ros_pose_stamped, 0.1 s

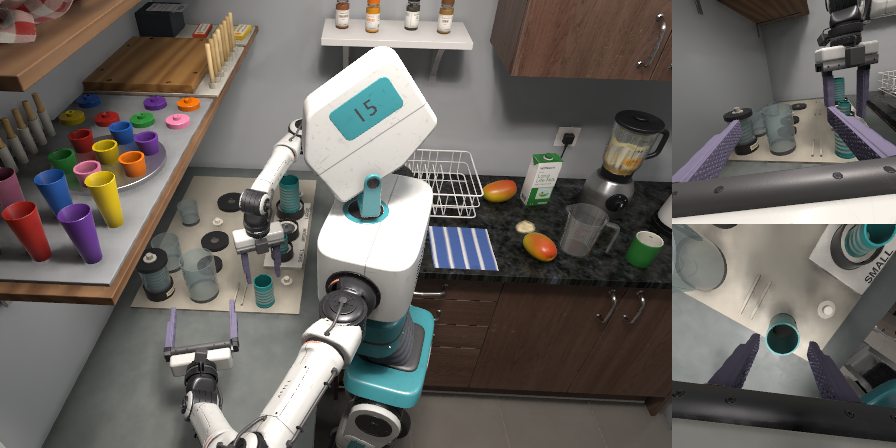R 363 -41 122, 0 0 -100, -80 -60 0, 71. L 422 172 188, 47 -88 0, -88 -47 0, 128. Base. Camera -104 815 1105, 22 -74 -64, -96 -29 1
right_pose: {position: {x: 0.3628, y: -0.0408, z: 0.1216}, orientation: {x: 0.896, y: -0.444, z: 0.000, w: 0.001}}
right_gripper: {position: 0.0712}
left_pose: {position: {x: 0.4225, y: 0.1720, z: 0.1879}, orientation: {x: 0.605, y: -0.365, z: 0.607, w: 0.363}}
left_gripper: {position: 0.1280}
base: {forward: 0.0000, left: 0.0000, turn_left: 0.000}

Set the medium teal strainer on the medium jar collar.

right_pose: {position: {x: 0.3651, y: -0.0411, z: 0.1136}, orientation: {x: 0.896, y: -0.445, z: 0.001, w: 0.001}}
left_pose: {position: {x: 0.4225, y: 0.1718, z: 0.1879}, orientation: {x: 0.605, y: -0.365, z: 0.607, w: 0.364}}
base: {forward: 0.0000, left: 0.0001, turn_left: 0.000}
